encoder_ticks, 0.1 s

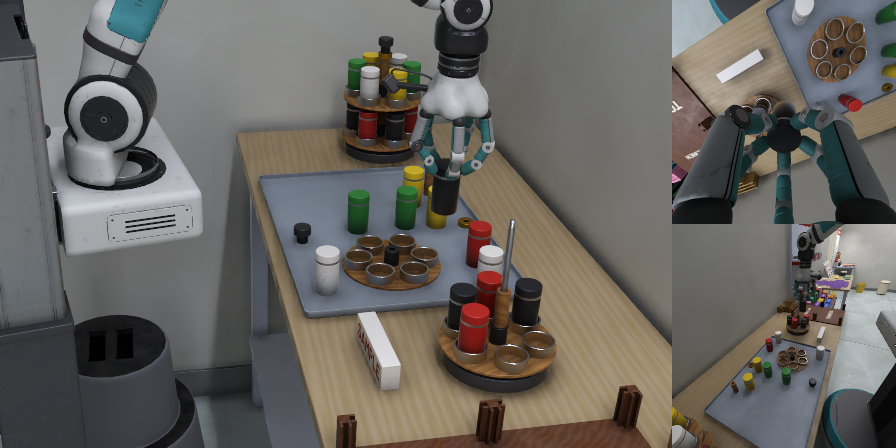R joints 20 16 104 2 60 -21, 535 -165 296, 1 3 -100, 100 -1 1, 35, tips 0 -26 145, 25 -8 146, 15 20 145, -15 20 145, -24 -8 145. Torso joints 719. Base. Camera -131 -1327 873, 34 82 -46, 93 -37 3
2277,2225,3235,2071,2733,1813,35,0,-26,145,25,-8,146,15,20,145,-15,20,145,-24,-8,145,719,0,0,2048

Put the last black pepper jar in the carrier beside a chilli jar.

2328,2258,3153,2066,2781,1765,21,0,-14,140,6,-1,136,4,6,137,-4,6,137,-6,-2,136,719,0,0,2048
